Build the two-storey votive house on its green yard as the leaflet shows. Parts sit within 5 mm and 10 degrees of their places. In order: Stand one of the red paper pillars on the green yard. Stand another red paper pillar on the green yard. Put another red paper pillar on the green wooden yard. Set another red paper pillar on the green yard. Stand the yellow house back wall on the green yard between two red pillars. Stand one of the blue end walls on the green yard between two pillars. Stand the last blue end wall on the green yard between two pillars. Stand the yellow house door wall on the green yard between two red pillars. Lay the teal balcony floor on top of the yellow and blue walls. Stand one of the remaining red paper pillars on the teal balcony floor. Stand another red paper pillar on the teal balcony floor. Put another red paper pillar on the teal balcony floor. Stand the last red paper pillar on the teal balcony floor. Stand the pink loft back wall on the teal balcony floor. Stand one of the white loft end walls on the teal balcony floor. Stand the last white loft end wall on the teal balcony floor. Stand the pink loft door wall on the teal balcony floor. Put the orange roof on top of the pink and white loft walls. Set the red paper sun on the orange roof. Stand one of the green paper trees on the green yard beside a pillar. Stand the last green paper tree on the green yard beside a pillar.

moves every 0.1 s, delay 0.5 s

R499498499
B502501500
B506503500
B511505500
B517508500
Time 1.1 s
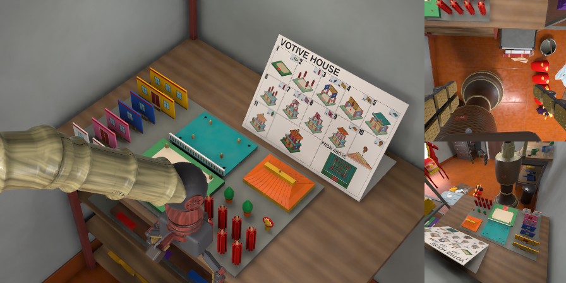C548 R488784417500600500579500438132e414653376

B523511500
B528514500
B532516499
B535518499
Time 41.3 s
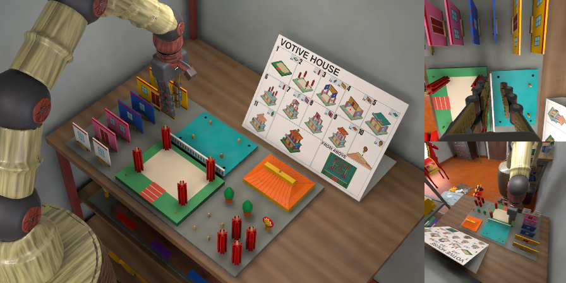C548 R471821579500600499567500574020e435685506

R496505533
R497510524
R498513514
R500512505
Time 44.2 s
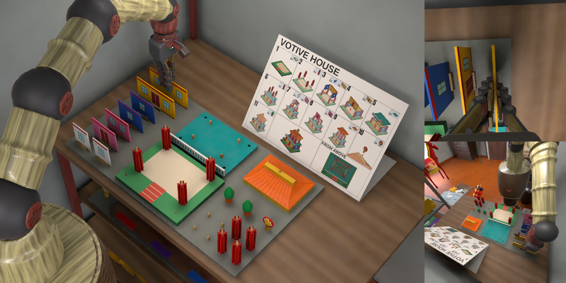C548 R466840616500600500567500574003e435717530

hold
R500492498
R500483498
R500468495
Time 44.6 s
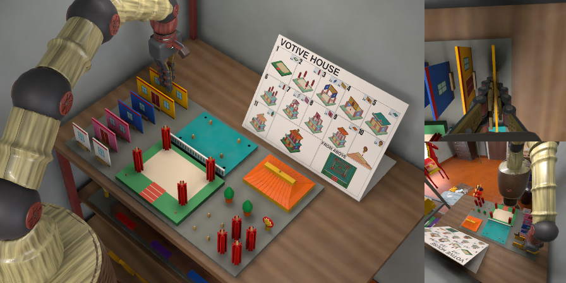C548 R466840615500600500567500574003e435716530

R502457490
R505453478
R508458465
R511468454
R513477447
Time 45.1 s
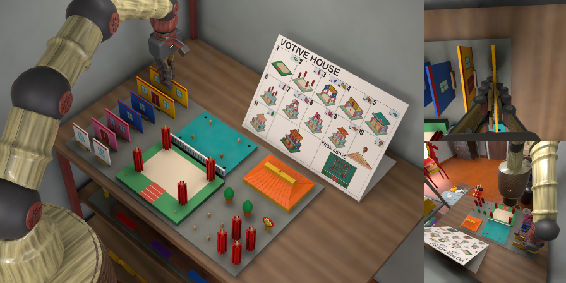C548 R466837615500600501567499574003e435714529

R514484441
R515485439
R515485437
R515485438
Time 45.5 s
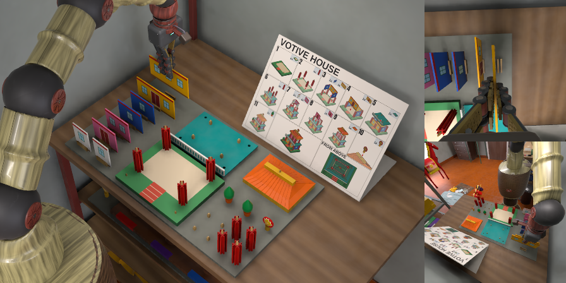C548 R468820607500600501567499574003e434698520

R514486442
R513488449
R511493456
R509499464
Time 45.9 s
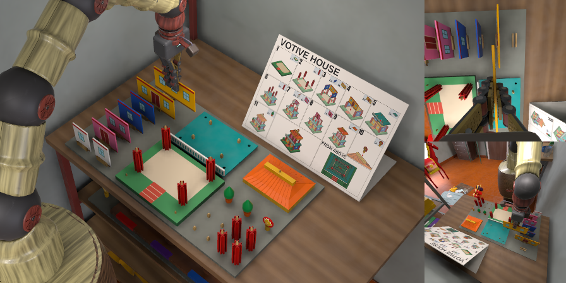C548 R474812583500600502567499574003e435682504

R507510473
R505518481
R503518490499500500500
R500512495
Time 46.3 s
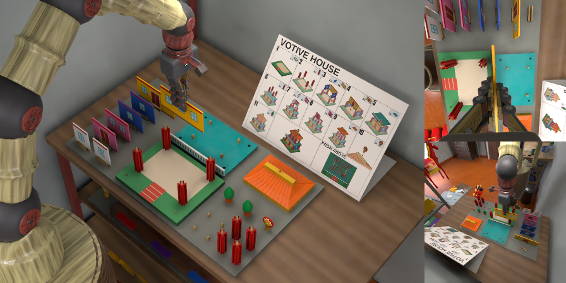C548 R480806559500600501567499574003e436671489

R499505498
R499500498
hold
hold
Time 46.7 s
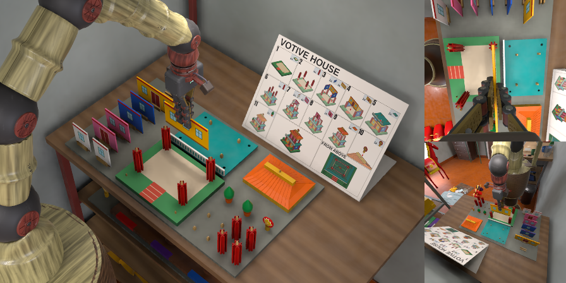C548 R483810547500600501567500574003e437670484

R501502499
R501507500
R500512500
R500516499
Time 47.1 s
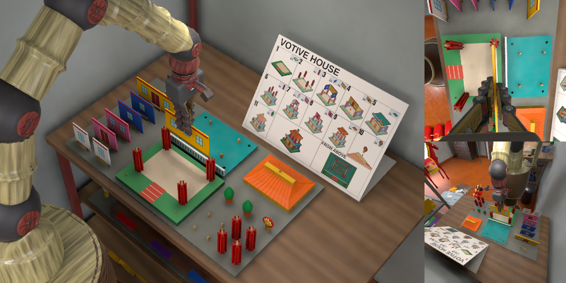C548 R483814546500600500567500574003e438671485

R500522499
R500528498
R500531498
R500529499
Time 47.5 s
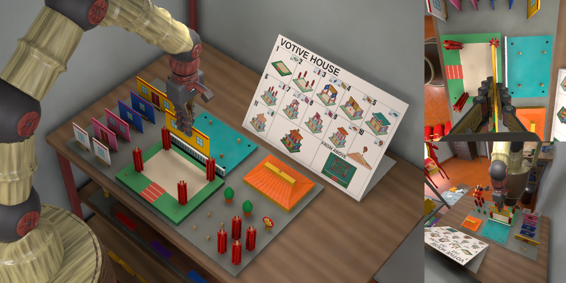C548 R483816546500600500567500574003e439672486

R500521499
R499513498
R500504498
hold
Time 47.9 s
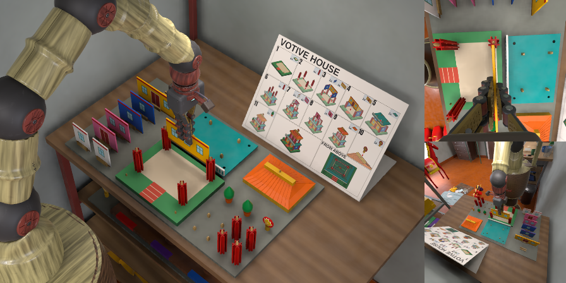C548 R483826546500600499567501574003e442678491

hold
hold
hold
R500499499500500500510
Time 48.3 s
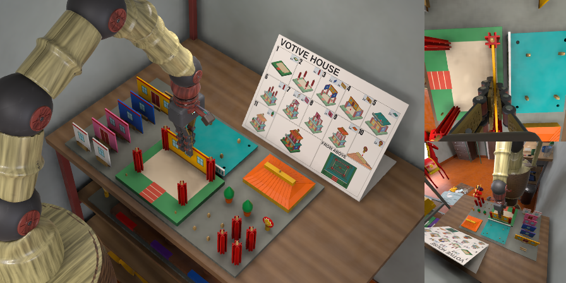C548 R483836546500600500567500574003e445684495

hold
hold
hold
hold
hold
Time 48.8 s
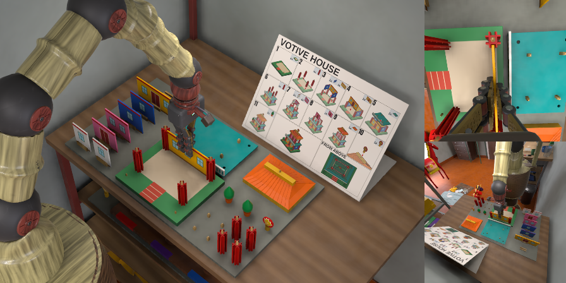C548 R483836546500600500567500574003e445684495

R500494499
R500487499
R500476500
R498466500
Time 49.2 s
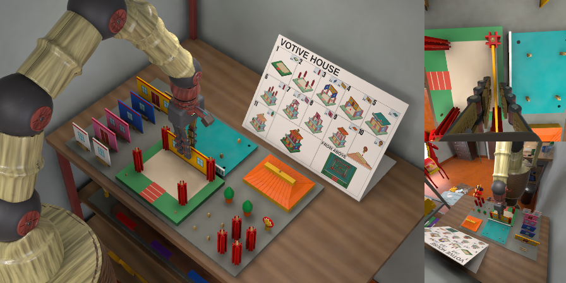C548 R483837546500600500567500574016e445684495

R494463506500500501504
R487468516
R481479526
R476493533500500500500
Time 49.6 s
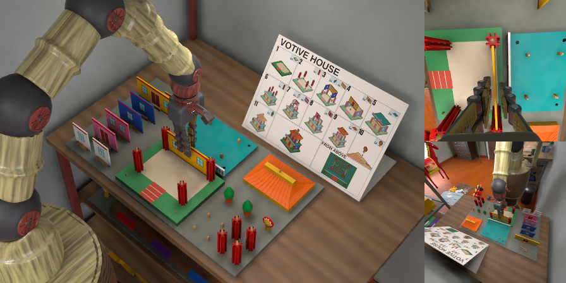C548 R483832546500600500567500574016e444681493

R472502539
R466505546
R463506550
R462507550501501500500
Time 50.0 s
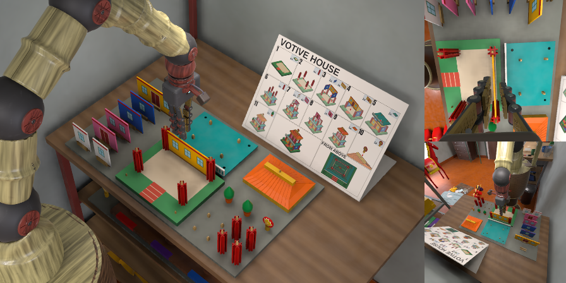C548 R479819551500600500567500574016e439675490

R465506546
R470505540502500500500
R477507531
R483511522
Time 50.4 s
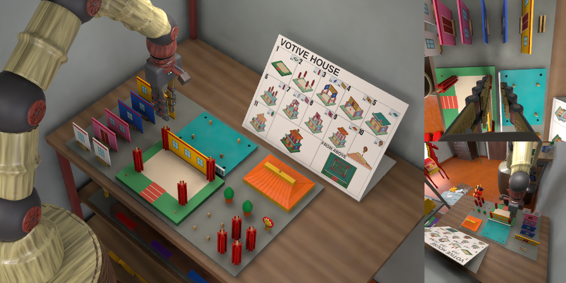C548 R466821570500600499567500574020e433679499

R489514513
R495513506
R499508501
hold
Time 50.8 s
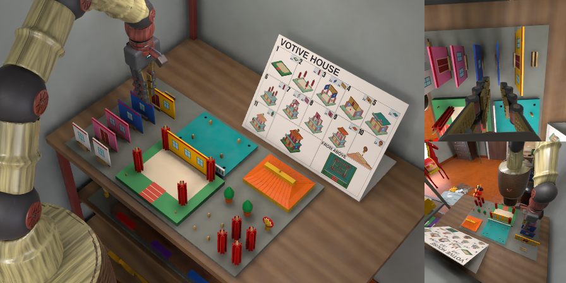C548 R452824589501600500567500574020e426687511

R501498498
hold
hold
R500503499
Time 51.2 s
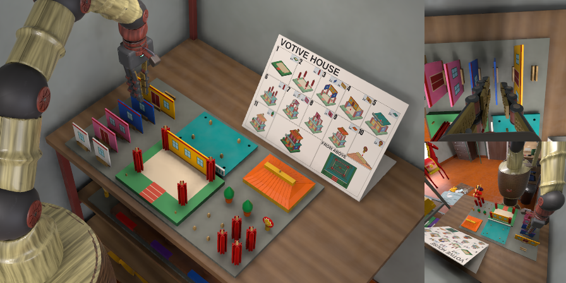C548 R447831595500600500567500574020e425693517

R500508499
R500514499
R500517499
R500514498
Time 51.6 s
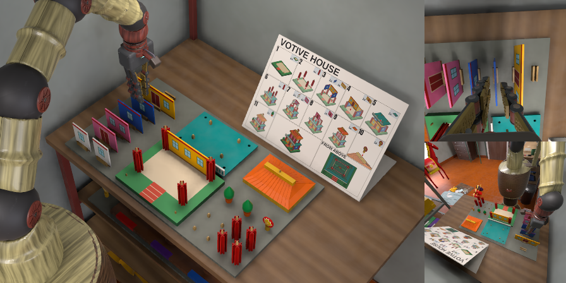C548 R448830595500600501567499574020e425693517

R500508498500500500480
R500503499
R500502498
hold
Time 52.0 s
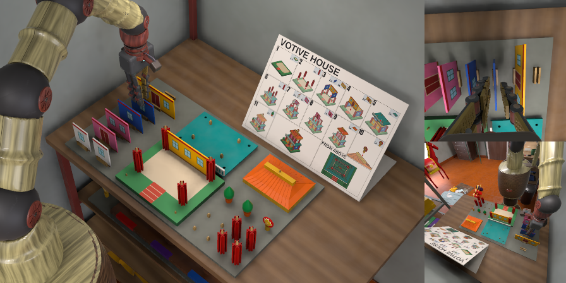C548 R448837595500600501567500574020e425697519

hold
hold
hold
hold
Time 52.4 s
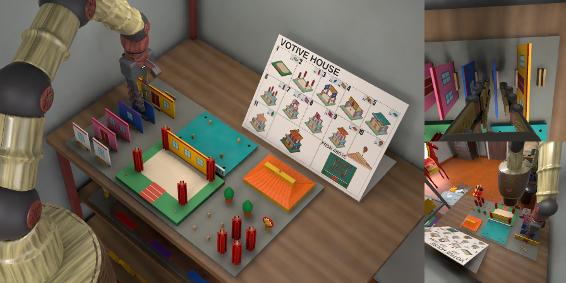C548 R448840595500600500567500574020e426699520

hold
R500492499
R500483499
R500469499
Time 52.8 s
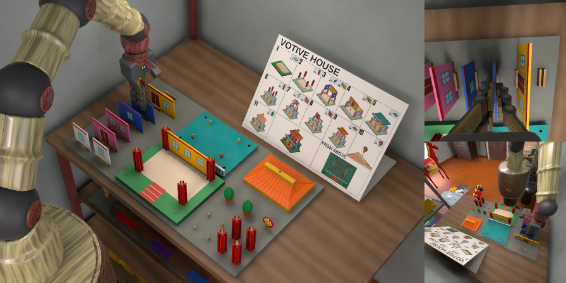C548 R448840595500600500567500574003e426699520

R501459497
R504452493500503500500
R507453487500507500500
R511462479499512501500
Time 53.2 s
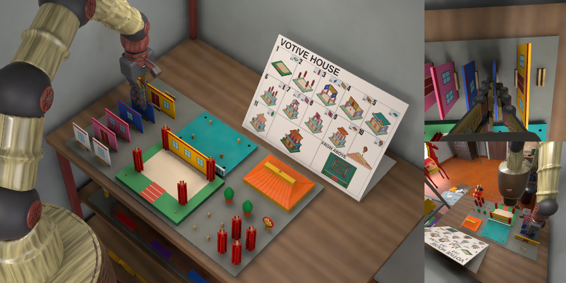C548 R448837595500600501567499574003e425697519

R515472472499516501500
R518483467499520500500
R520490464499522500500
R521494461499523500500
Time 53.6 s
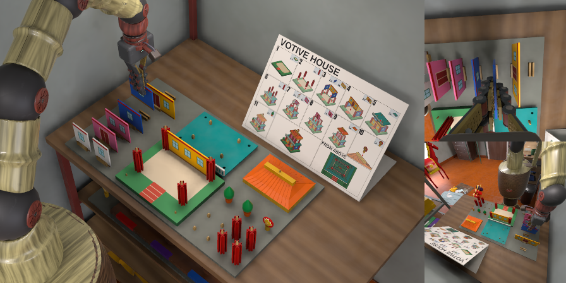C548 R449821593500600501570499572003e424689514

R522494460500524500500
R522493459500524500500
R523493459499524500500
R523493459499525500500
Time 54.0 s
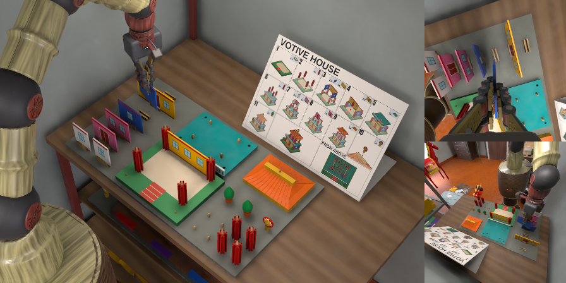C548 R455811581500600501586500552003e426678504

R523494459499525500500
R522494459499524500500
R522493459499524500500
R522493459500524500500
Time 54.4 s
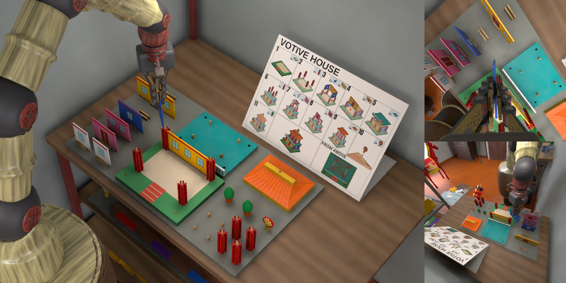C548 R465809565499600501598500519003e429672493

R522493460500524500500
R521494463499522500500
R519495467499520500500
R516499472499517500500
